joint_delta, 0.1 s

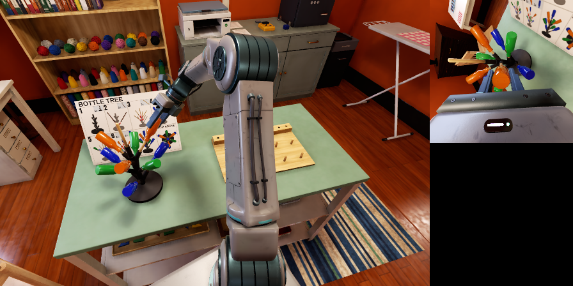R joints 28 36 21 91 35 66 -52, 595 32 295, 4 70 -71, 43 -65 -62, 34. Torso joints 554. Base. Head -28 46. Camera -21 111 788, 62 -33 -71, -47 -88 0

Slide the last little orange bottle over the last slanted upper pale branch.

R499518510523520473479497 B500500500
